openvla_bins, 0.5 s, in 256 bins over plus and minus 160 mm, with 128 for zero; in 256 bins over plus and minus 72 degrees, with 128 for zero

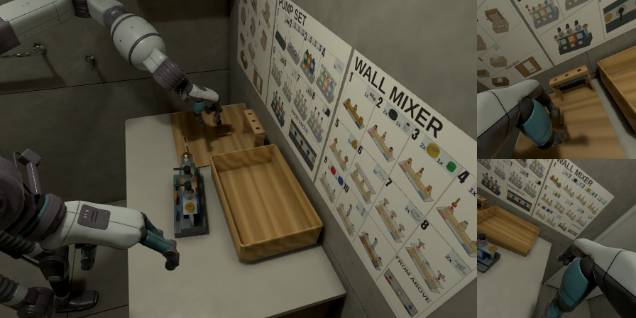R -195 178 534, -2 72 69, 99 -7 9, 119, tips 21 -14 152, 30 130 154, 6 130 154. L -114 -150 1166, 2 72 70, -82 41 -40, 18, tips 21 -31 153, 23 -85 155, 8 -55 93. Camera 1711, 2 -72 -69

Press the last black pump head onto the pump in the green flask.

128 128 128 128 128 128 255 128 128 128 128 128 128 128 128 128 138 100 186 127 153 154 39 128 128 128 128 128 128 128 128 128
